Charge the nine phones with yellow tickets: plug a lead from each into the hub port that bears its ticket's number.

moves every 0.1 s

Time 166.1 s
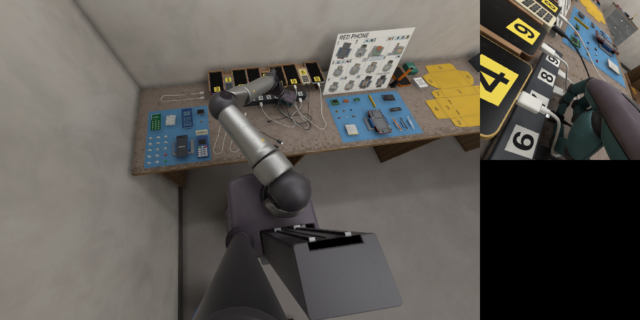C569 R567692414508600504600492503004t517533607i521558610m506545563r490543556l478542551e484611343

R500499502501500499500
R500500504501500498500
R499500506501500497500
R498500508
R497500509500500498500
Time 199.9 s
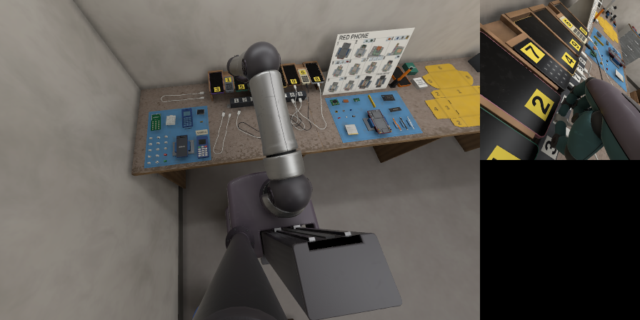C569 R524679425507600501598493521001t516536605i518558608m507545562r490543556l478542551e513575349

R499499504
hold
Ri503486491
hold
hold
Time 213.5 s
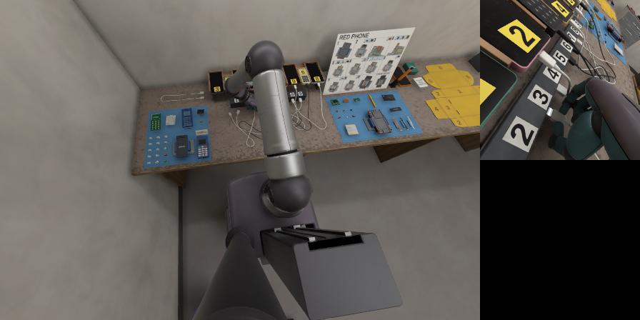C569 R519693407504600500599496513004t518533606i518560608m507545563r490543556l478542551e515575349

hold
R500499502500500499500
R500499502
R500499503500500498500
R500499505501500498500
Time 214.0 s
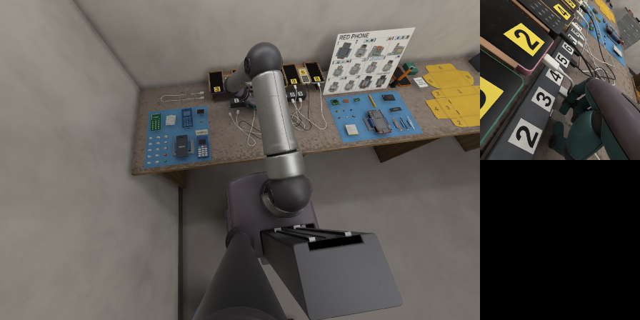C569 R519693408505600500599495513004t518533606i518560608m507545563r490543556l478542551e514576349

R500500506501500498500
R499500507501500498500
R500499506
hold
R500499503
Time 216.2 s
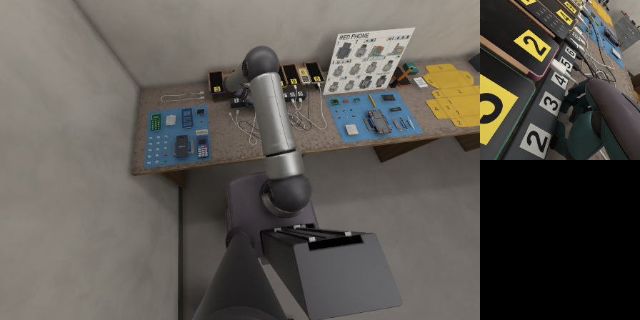C569 R519693411508600501599492512006t517532606i518563608m507543571r490541561l478540555e513579350

R501499498t503493501i499505500m500501505
R502499492500500502500t501498500i499503500r500500502l500500502
R503498485499500505500r500500502
R504499481499500506500r500500502e508483495
R505499479499500507500r500500502l501500501e508482494
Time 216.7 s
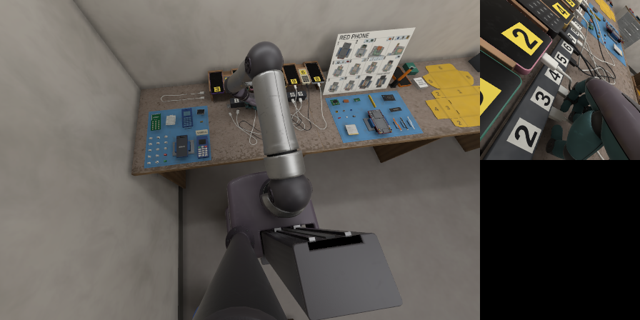C569 R519693408504600500599496512012t518528607i517566608m507544574r490541564l478540558e515575349

R504500484t499501500e505488496
R502499491i500499500r500499501
Rl500499501
Rt500504500i501495500
hold
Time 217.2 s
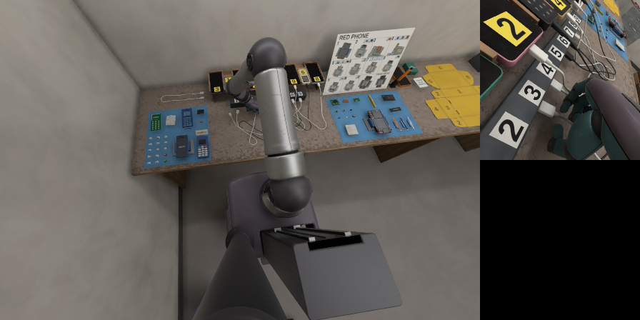C569 R520693404500600500599500512008t517531607i518564608m507544574r490540566l479539559e516572348

Ri500495500
Rt500502500i500495500
Ri500495500
Rt500502500i501495500
Rt500503500i501495500
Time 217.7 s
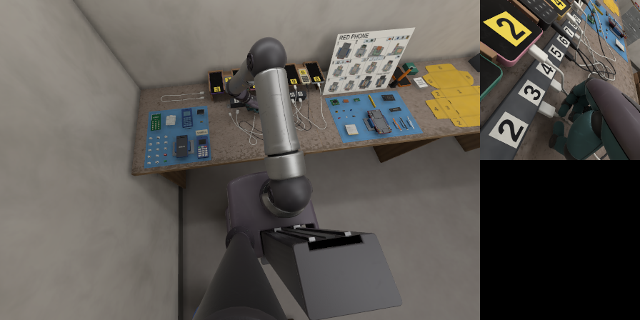C569 R520693404500600500599500512001t517535607i519556608m507544574r490540566l478539559e516572348

Rt500503500i501495500
Rt500503499i500495499
Rt500503500i500495499
Rt500503500i501495499
R500499503t500504499i501495498
R499498506t500505499i500499499
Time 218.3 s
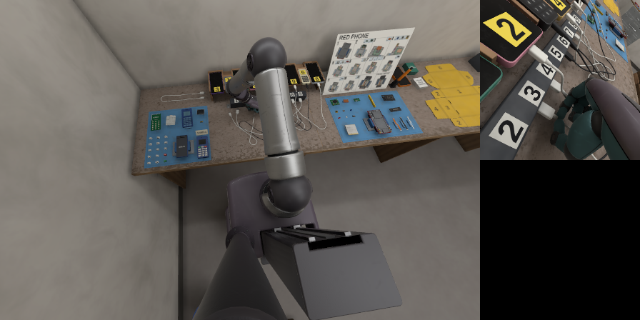C569 R520693404500600500599500512000t517538607i519552609m507544574r490540566l478539559e516572348

R499497509t500501499i500499499
R498496511t501506496i501494496m500500499r500500499l500500499
R498496510t502510494i502489493m500500497r500500497l501500497
R498497509t503513492i503486490
R498499508m500500497r500500497l501501497
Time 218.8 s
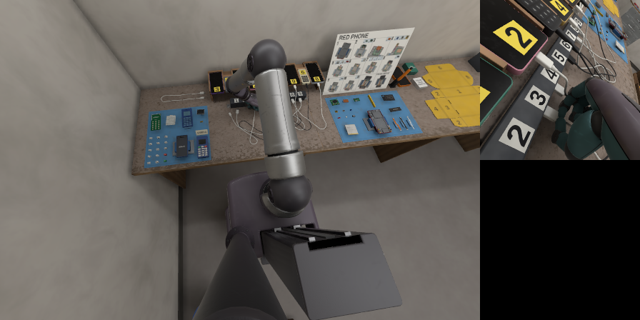C568 R519692407500600499599500512000t517540606i519552609m507544572r490540563l479539557e516574349

R499500507m500500497r500500497
R499500506m500500497r500500497l500500498
Ri503487491m500500497r500500497l500500498
Rm500500497r500500497l500500498
Rm500500497l500501498
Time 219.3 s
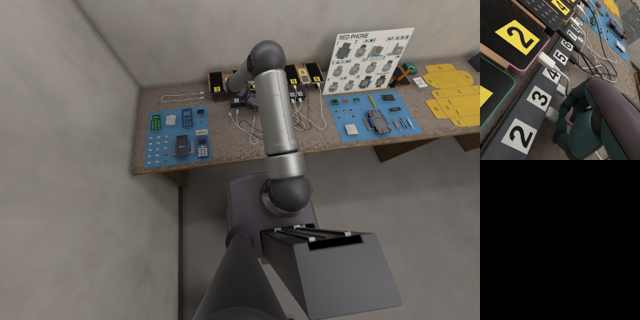C568 R519693408500600500599500512000t516541606i519551608m507544567r490540559l479540553e516575350

Rm500500497r500501498l500501498
Rm500500497
R499498503t503509494i502490493m500500499r500501500
R500499499t502500499i500500497m500499503r500499502l501499503
R501499498500500500500t502490500i499512499m499499508r500499505l501498507
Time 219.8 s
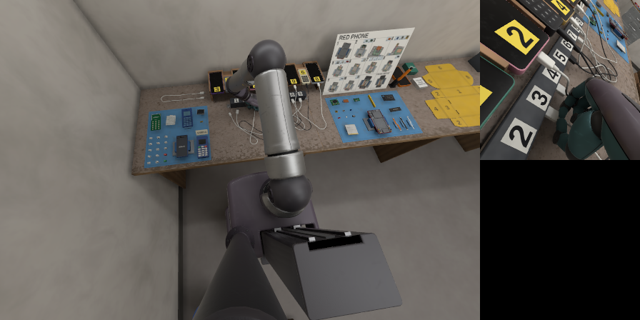C569 R519693407500600500599500512000t515540605i519553607m507543566r491540559l479540553e516574349

R501499498t502486501i498516500m499500509l500499506
Rt501486501i498516501
Rt500493501r500500502l500500502
R501496497t500498500i500502500m500500501r500500502
R500491497i500499500r500500502
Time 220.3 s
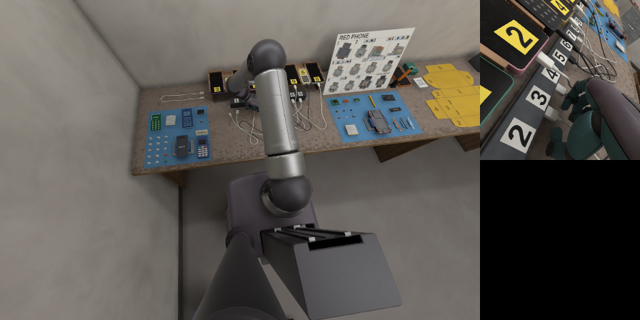C569 R519692406500600500599500512016t517526606i517569608m506544574r491539564l479539559e516574349

R495485495500502500500i500498500
R487480493500505501500r499500502
R472480489500510501500
R455484486500515500500r500501501
R446493484500517500500
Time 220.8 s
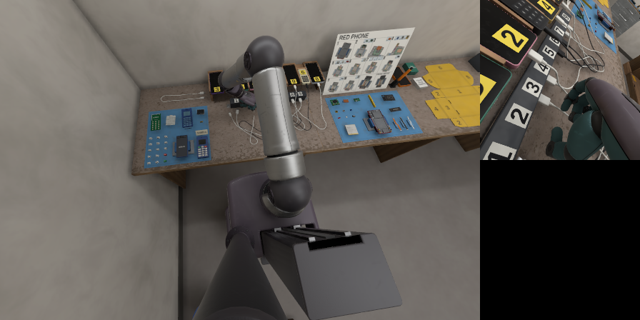C569 R509686403500600500600500500015t517526606i517568608m506543574r490540566l479539559e514571347

R447503485500515500500e470519500
R459510488500510500500
R471513491
R483511494
R492507496
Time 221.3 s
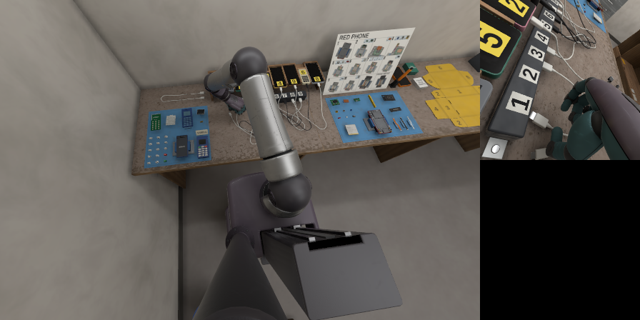C569 R495689399500600500599500489015t517526606i517568608m506543574r490540566l479539559e505577347

hold
hold
hold
R503506504500501500500
R505512508
R505517509
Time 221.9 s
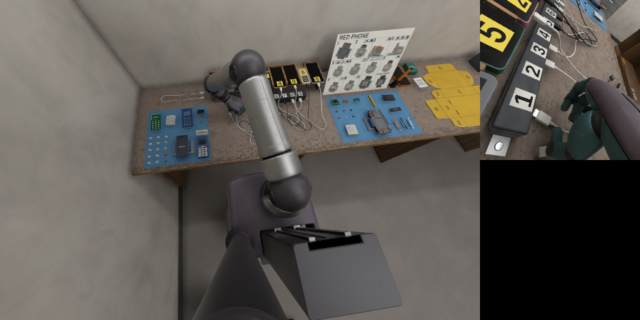C569 R495691400500600500599500488015t517526606i517568608m506543574r490540566l479539559e504580348

R504516507
R502512503
R502507501
R505505500
R508504499
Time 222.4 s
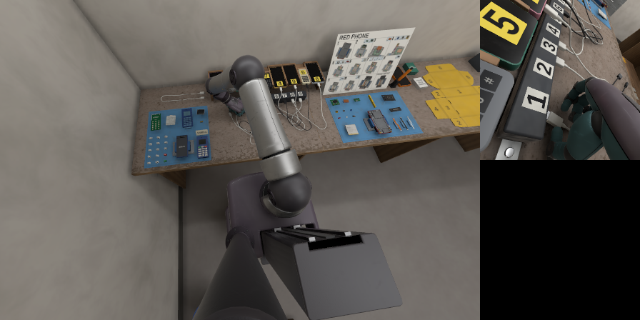C569 R496696402500600500599500488015t517526606i517568608m506543574r490540566l479539559e504584349

R508505499
R505506499
hold
R501503500
hold
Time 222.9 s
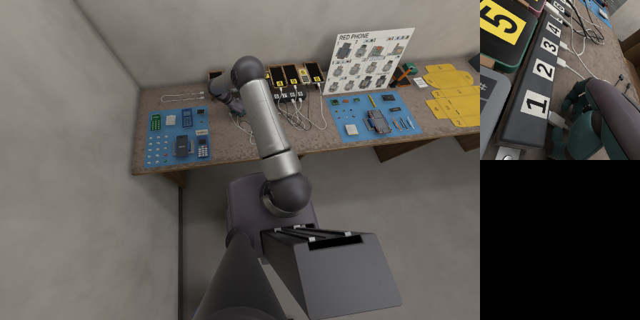C569 R497698402500600500599500488015t517526606i517568607m506543574r490540566l479539559e505585350

Rt500505500i500496501
R501503499
hold
Ri500496501
hold
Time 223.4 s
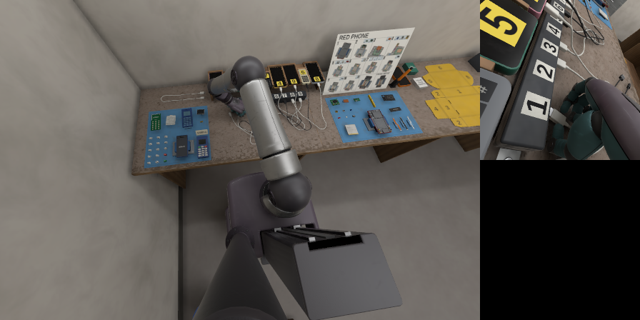C569 R498698403501600500599499488009t517530606i518564607m506543574r490540566l479539559e505585350

Rt500498501i500496501
Rt500497501i500496501
Ri500496501
Ri500496501
Ri500496501
Ri500496500
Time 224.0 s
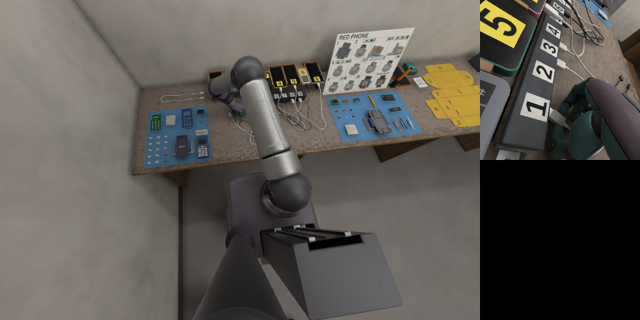C569 R498698403501600500599499488008t517529606i518559607m506543574r490540566l479539559e505585350

Ri500496500
Rt501504499i501497499m500500499r500500499
Rt501509497i501494497m500500497r500500497l500500498
Rt502512495i502490495m500500497l501500497
Rt501510495m500500497r500500497
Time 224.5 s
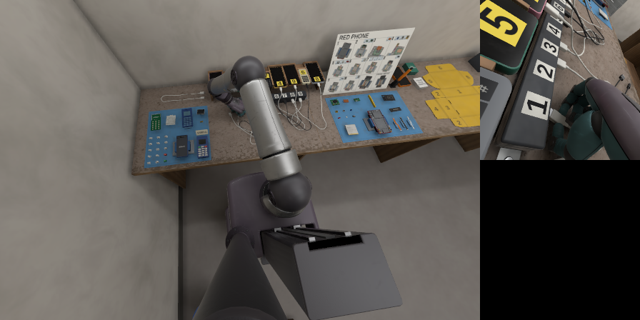C569 R498698403501600500599499488005t517532606i519559607m506543571r490540563l479539557e505585350

Rt501511495i502488494m500500497r500500497l501501497
Rm500500497
Ri502487494m500500497r500500497l500500498
Rm500500497l500500498
Rm500500497r499501497l500500498
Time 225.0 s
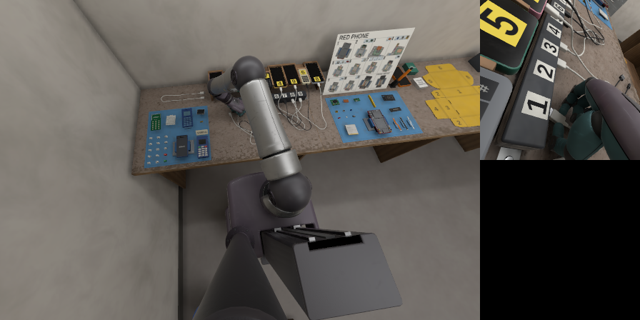C569 R498698403501600500599500488004t517532607i518559608m506544567r491540559l479540554e505585350

hold
R501503498m500501498l500501498
R501498499
R501492499m500501498r500501499l500501499
R504480498
R509469497500497501500
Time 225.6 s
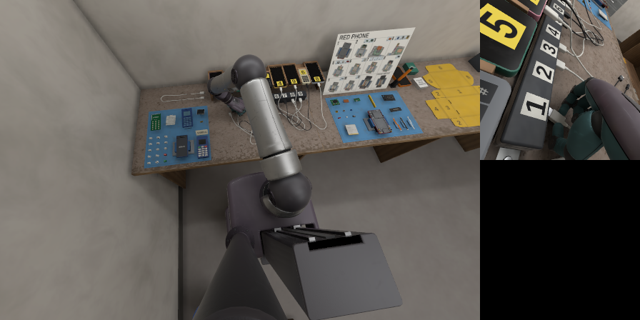C569 R498697402500600500599500488005t517532607i518559608m506545563r490541557l478541551e505583349

R520467495501490501500i503487492r500501499e511460488
R529474494502482500500e513458486
R528491497503480500500
R522506502502483500500
R513515506502489500500
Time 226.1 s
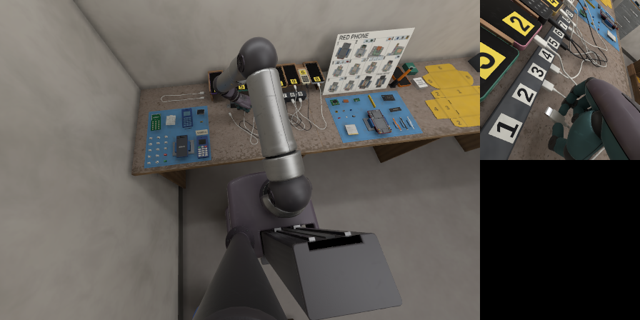C569 R506688402499600502600500508005t518532607i518558608m506545563r490542556l478541551e510571346

R506517507
hold
R501505502
hold
hold
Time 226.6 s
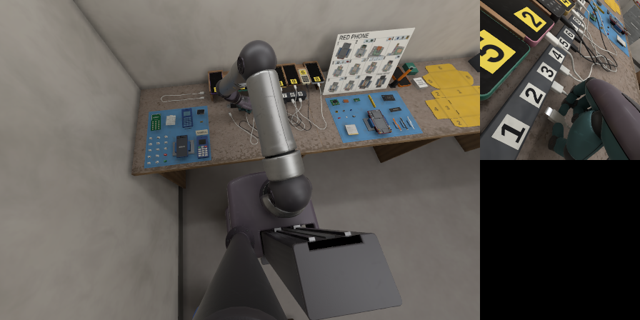C569 R508693404500600503599500513005t518532607i518558608m506545563r490542556l478541551e510573347

hold
R501500501499498500500
R501500503498495500500
R501499504498493500500
R501499504498493500500
R501499504
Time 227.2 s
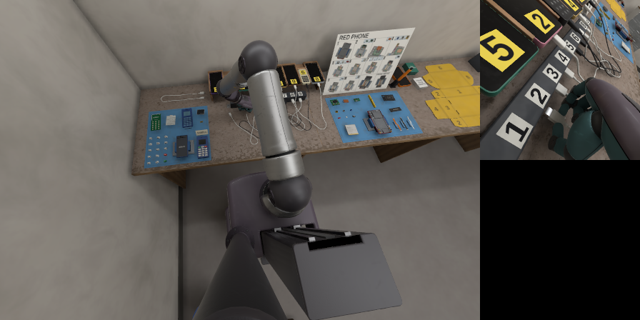C569 R508693405500600501598500520005t518532607i518558608m506545563r490542556l478541551e511574347

R501499504
R501499503
R500499502
R500499502500500499500
R500499502
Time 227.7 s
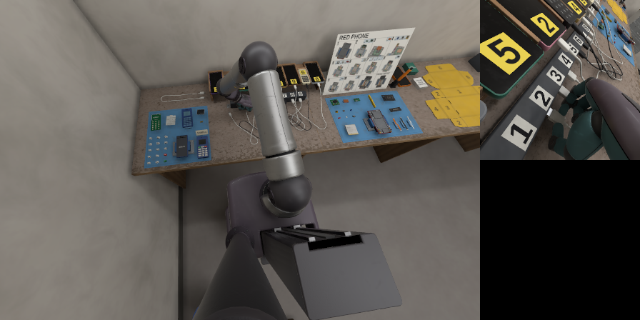C569 R508693406500600501598500521005t518532607i518558608m506545563r490542556l478541551e511574348

R500499504500500498500
R500499505501500498500
R500500506501500498500
R499499507501500498500
R499499506
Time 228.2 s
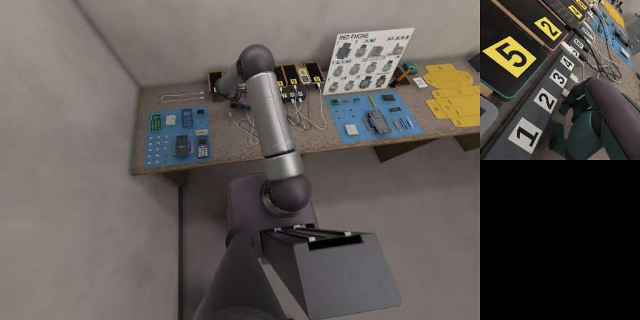C569 R507693408503600501598497521005t517532607i518559608m506545563r490542556l478541551e509576348

hold
R500499504
hold
hold
R499498504t502517489i504481487m500500501
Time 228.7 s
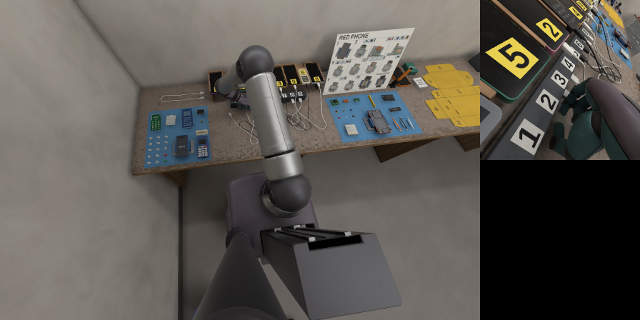C569 R507693409504600501598496521004t516533606i518558608m506545563r490542556l478541551e509577349

R498498505t503521486i505477483
R498498506t503521486r500501500
R498498507t504523486i506475482
Rm500500499
hold
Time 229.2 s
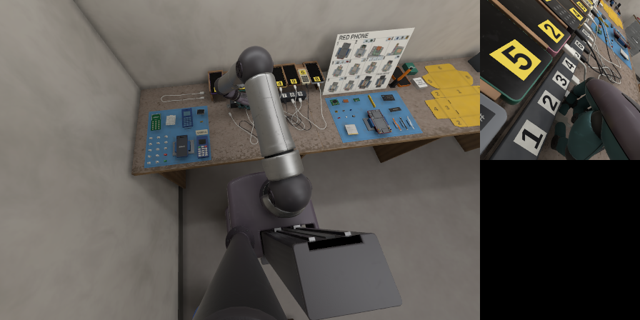C568 R507693410504600501598496520003t515534606i518559609m506545563r490543556l478541551e509578349

Rt505522486i506474480
R499498505500499501500
hold
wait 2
R500499502t504517491i504479486
R500499500500500500500t501506497i501492496
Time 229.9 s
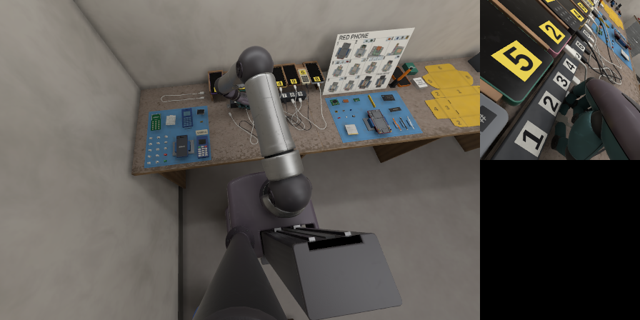C569 R507693410504600501598496521002t515534606i518558609m506545562r490543556l478541551e509578349

R500500499t500499500i499502500
R499500498t500497500i499504500
Rt500495500i499505500
R501499497t502493501i500505499m500499505r500498503l500500503
R502499493499503502500t503498500m500499506r500499503l500499503
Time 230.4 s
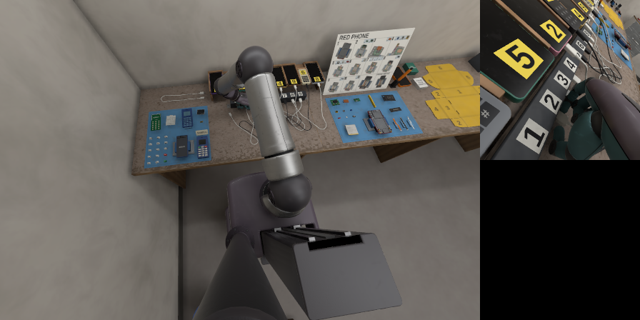C569 R507693409504600501598496521011t515528606i517564609m506544564r490542557l478541552e509578348

R503499488499505503500m500500507r500498506l501498506
R504500484499507503500m500500506r500500504
R504500483499507503500i499501500m500500505r500500504l500500503
R504500487r500500502l500500502
Rm500500502r500500502
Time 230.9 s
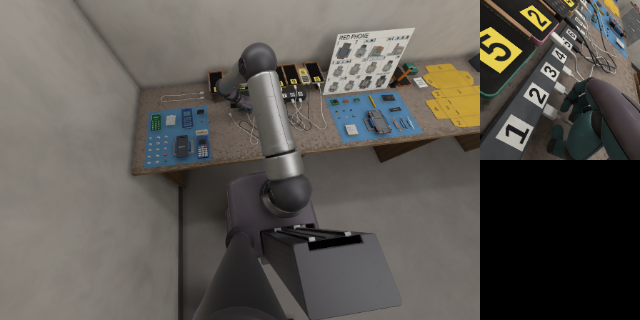C569 R508693404501600500599499513011t517529606i517566608m506544573r490541564l478539558e511575348

R501499496500501501500i500499500
R500499498t500505500i500495500r500499502l500500501
hold
Ri501495500
Ri501495500
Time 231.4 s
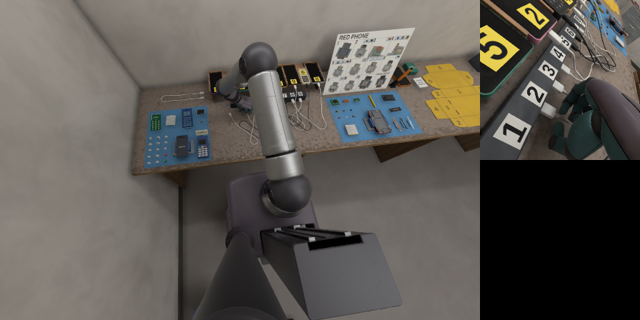C569 R508693403500600500599500512004t517534606i518561608m506544574r490540566l478539560e511575348

Ri500495500
Rt500501500i500495500
Rt500503500i500495500
Rt500503500i501495499
Rt500503500i501495499
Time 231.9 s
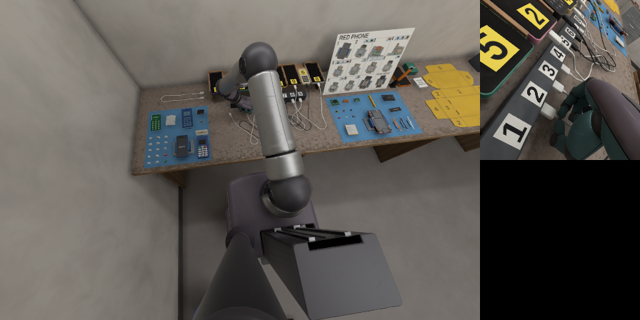C569 R508693403500600499599500512000t517537606i519554608m506544574r490540566l478539560e511575348

Rt500503500i501495499
R501499500t500503500i500495499
R500498502t500504500i500495498
R500498504t500505499i500499499
R500497506t500503499
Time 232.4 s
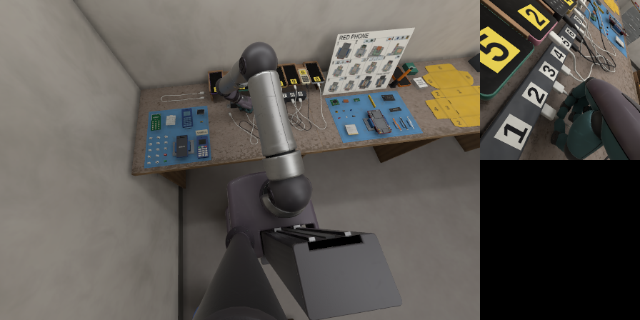C569 R507693404500600499599500513000t517539607i519553609m506544574r490540566l478539560e511575348

R500497508t501505497i501494496m500500499r500500499l501500499
R500496509t502510494i502489493m500500497r500500497l501500497
R499497509t503513491i503486490
R499498508m500500497r500500497l501500497
R499499508i502487491m500500497r500500497
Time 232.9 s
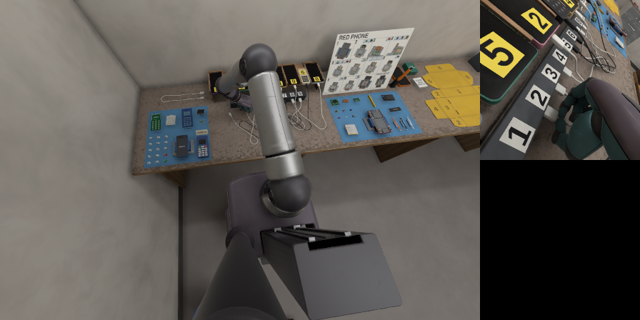C568 R507693406500600499599500512000t516540607i519552608m506544570r490540562l479539556e511576349

Rm500500497r500500497l500500498
R499499507m500500497r500500497l500500498
Rm500500497r500500497l500500498
Rm500500497l500501498
Rm500500497r499501498l500501498
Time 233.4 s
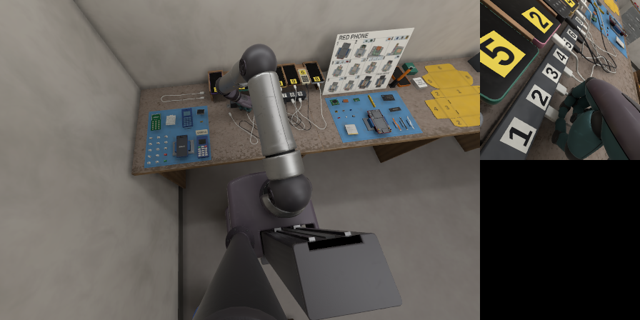C568 R507693406500600499599500512000t516540607i519552608m506544566r491540559l479540553e511577349

Rm500500497
R500498504t503510494i502489493m500500499
R501499500t502501498i500499497m500500504r500500503l500500502e497498498
R501499498500500500500t501492500i498510499m500500506r500499504l500499505
Rt501488500i498514500m500500505r500500507
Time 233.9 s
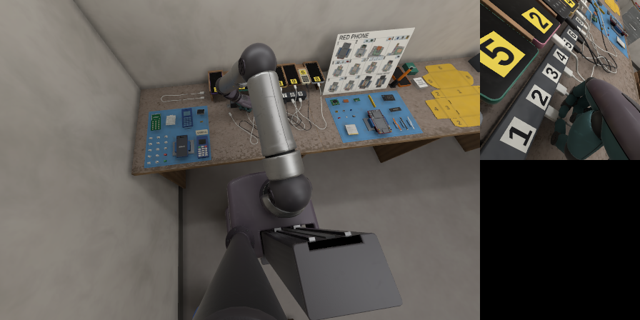C569 R507693405500600500599500513000t517538606i519555607m506544568r490540560l478540554e510576348

Rt501487501i498514500
R501499497t500494500i499508500m500500502l500500502
R500496497i500502500m500500505r500500502
R500492497t500501500i500499501l500500502
R497485495500497501500i500498500
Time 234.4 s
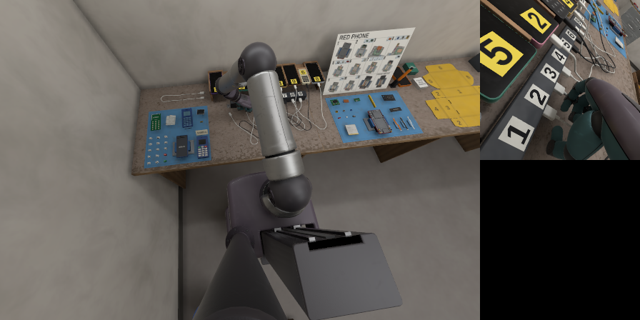C569 R507692404500600499599500512013t517527606i517567608m506544574r490540566l478539559e510575348

R490479492501493501500i500499500l501500501
R477478488501486501500
R461484483501479500500
R453493481500478500500
R454503482500481500500
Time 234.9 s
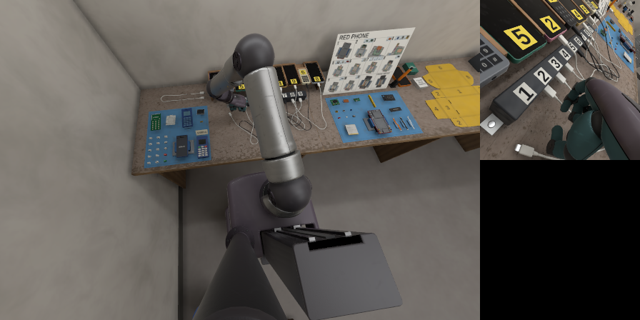C569 R495686399500600500594500534012t518528607i517567608m506544574r490540566l479539559e507567343

R464509486500487500500
R474512489
R485511493e486508499
R493507496
hold
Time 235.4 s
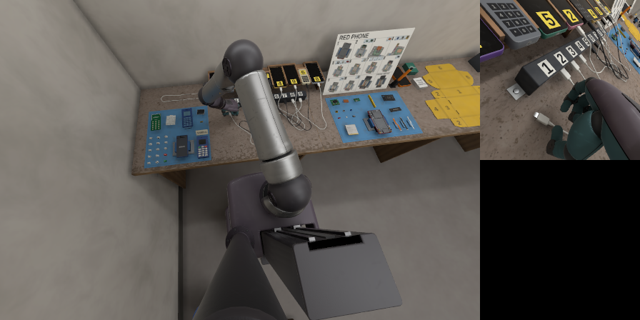C569 R486690396500600500591500542012t518528607i517567608m506544574r490540566l479539559e501569342

R500500499
hold
hold
R500505503
R499512507
R498516508
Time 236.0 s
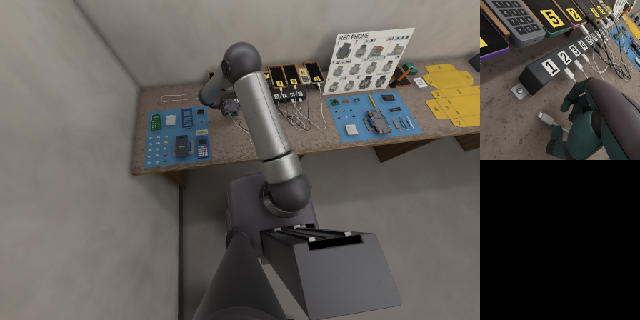C569 R485692397500600500591500542012t518528607i517567608m506544574r490540566l479539559e500571342

R499517505
R500513502
R501511500
R500508500
R501508500
